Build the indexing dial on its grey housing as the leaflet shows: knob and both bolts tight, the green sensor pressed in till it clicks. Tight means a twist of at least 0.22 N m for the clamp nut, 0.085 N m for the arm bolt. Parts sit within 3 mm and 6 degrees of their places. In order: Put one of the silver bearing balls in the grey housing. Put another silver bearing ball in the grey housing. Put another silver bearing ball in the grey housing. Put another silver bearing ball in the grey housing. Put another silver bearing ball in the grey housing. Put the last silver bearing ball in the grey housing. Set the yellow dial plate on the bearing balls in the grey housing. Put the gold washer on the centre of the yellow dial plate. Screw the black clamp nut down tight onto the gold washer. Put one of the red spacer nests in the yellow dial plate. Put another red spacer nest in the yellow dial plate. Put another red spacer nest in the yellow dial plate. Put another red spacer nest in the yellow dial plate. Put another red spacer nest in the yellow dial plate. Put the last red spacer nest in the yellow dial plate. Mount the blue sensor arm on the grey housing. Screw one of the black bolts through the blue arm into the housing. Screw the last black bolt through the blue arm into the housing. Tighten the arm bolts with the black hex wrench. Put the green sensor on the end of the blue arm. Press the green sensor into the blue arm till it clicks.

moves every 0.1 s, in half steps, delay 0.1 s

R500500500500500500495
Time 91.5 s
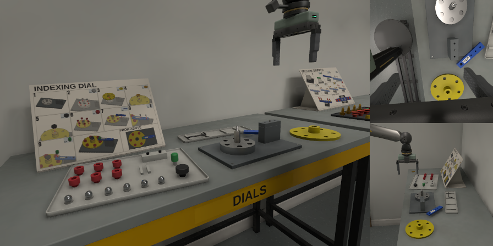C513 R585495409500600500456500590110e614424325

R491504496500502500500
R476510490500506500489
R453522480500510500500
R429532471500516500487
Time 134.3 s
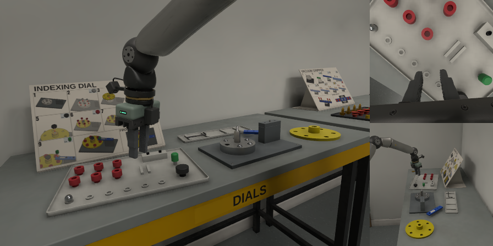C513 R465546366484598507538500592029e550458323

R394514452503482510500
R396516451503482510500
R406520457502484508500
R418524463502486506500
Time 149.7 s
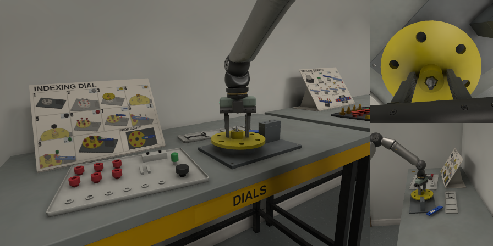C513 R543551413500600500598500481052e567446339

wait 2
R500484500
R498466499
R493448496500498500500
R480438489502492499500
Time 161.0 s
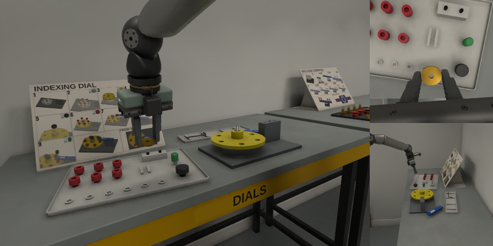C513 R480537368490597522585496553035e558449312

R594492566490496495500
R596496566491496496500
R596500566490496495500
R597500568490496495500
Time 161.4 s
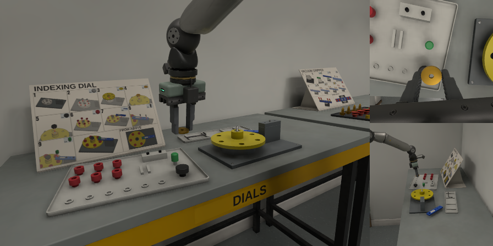C513 R504535385493599514583498556035e570440323

R597500568490496495500
R598500565490494495500
R596502566490494495500
R594506564490496495500
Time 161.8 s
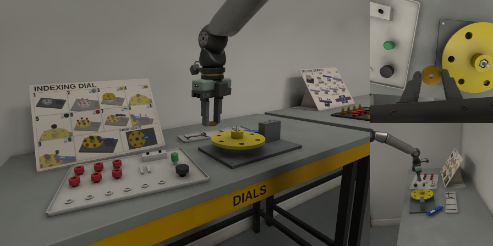C513 R525535400497600506580499560035e577437332

R588510560491498496500
R578512552493498496500
R555516538495498497500
R532520524498498499500
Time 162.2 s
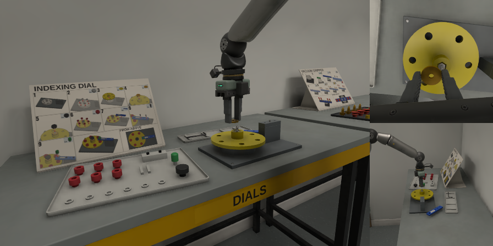C513 R541538411499600501579500561035e580438339

R514514511
hold
hold
R500506500
R500514500499500498500
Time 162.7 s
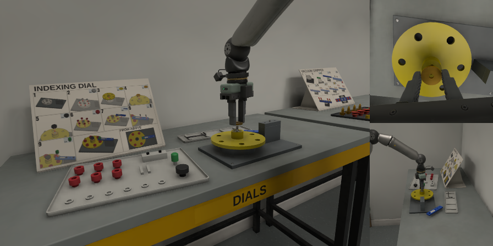C513 R543540413500600500579500562035e580439342

R500518500
R500518500
R500518500
R500518500
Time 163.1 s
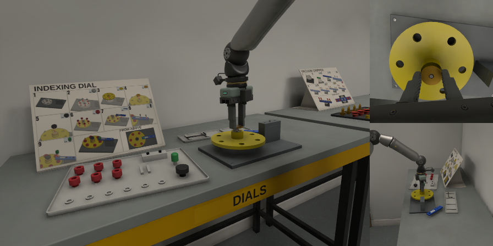C513 R543543413500600500579500562035e579440343

R500512500
hold
R499502498
hold
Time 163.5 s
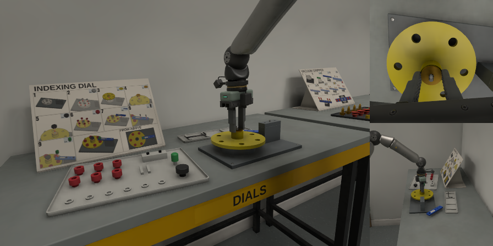C513 R543546413500600500579500562035e578441344

hold
R500502500500500500510
hold
hold
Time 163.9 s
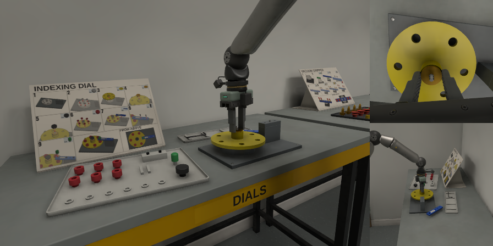C513 R543546413500600500579500562045e578441344

hold
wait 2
R500484500
R498468499500498500500
R491458492500492500500
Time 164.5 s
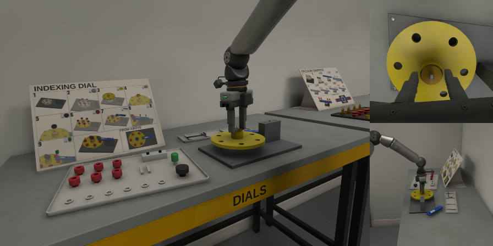C513 R543544413500600500579500562045e579440343

R478456483500482500504
R454468463500462500500
R429484444500444500506
R416496433500434500500
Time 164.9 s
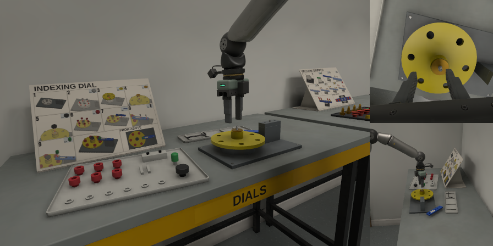C513 R536536407500600500564500577051e580437338

R415502431500432500500
R416510433500432500500
R416520433500434500503
R420532434500436500500
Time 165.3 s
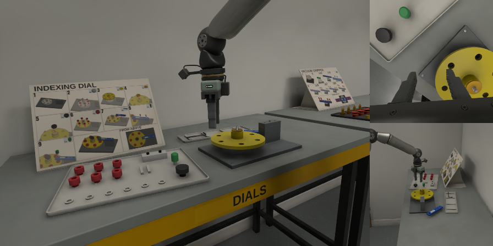C513 R520537393500600500523500597051e577438336

R423542437498438501500
R434546446498446501500
R445544456501456502500
R459534468501468502500
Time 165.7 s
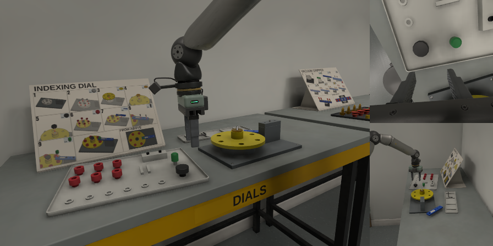C513 R503545380501600500477501597054e569443335

R474524481500480500500
R489514491500490500500
hold
hold
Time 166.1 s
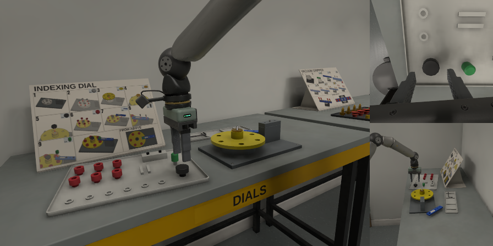C513 R497551374501600500460500592054e565447335

hold
R500510500
R500520500
R500532500
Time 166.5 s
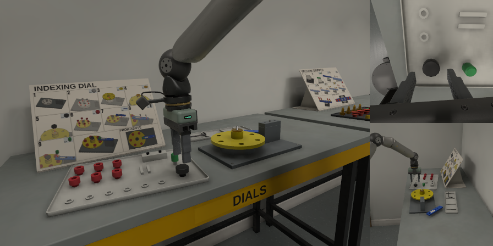C513 R497553374501600500460500592054e564448335

R500538500
R498534501
R500526500
R500514500
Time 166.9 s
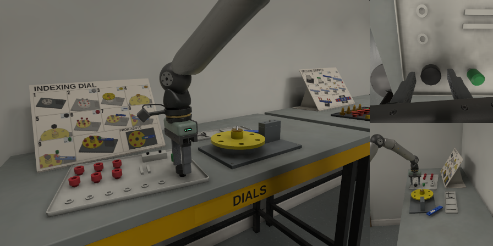C513 R497560374501600500460500592054e561450337

hold
hold
R500500500501500502460
R500500500501500502460
R500500500500500500460
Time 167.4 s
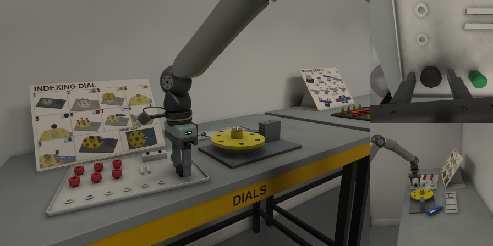C513 R497561374500600500460500592039e561450337

R500500500500500500490
R500500500500500500490
R500498500500500500490
R500500500
hold
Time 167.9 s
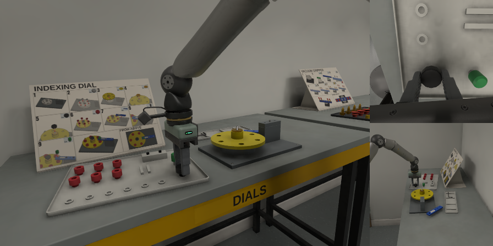C513 R497561374500600500460500592034e561450337

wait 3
R500490500
R501478502
R509460508500494500500
R519444515500484500500
